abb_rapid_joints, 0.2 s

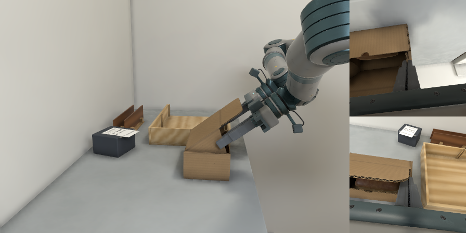R joints 80 38 -103 125 19 -83 99, 662 -149 113, 79 0 -61, 0 -100 -1, 2. L joints 94 19 -119 120 -153 84 118, 662 54 115, 79 0 -61, -1 100 -1, 2. Torso joints 778. Base. Camera 680 895 415, 13 -96 -26, -99 -14 -1
T_ROB_R: MoveAbsJ [80.0,38.0,-102.8,125.4,19.0,-83.5,99.0], vmax, fine, tool0;
T_ROB_R: g_MoveTo 1.7;
T_ROB_L: MoveAbsJ [93.9,19.4,-118.8,119.9,-152.5,83.8,118.3], vmax, fine, tool0;
T_ROB_L: g_MoveTo 1.7;
Set_torso [778.4];
Set_base [0.0,0.0,0.0];

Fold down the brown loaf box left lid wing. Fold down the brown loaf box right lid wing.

T_ROB_R: MoveAbsJ [79.1,38.0,-103.2,125.8,16.4,-84.0,99.7], vmax, fine, tool0;
T_ROB_R: g_MoveTo 0.0;
T_ROB_L: MoveAbsJ [93.1,19.3,-119.3,120.3,-154.9,84.9,119.6], vmax, fine, tool0;
T_ROB_L: g_MoveTo 0.1;
Set_base [0.1,-0.1,0.0];
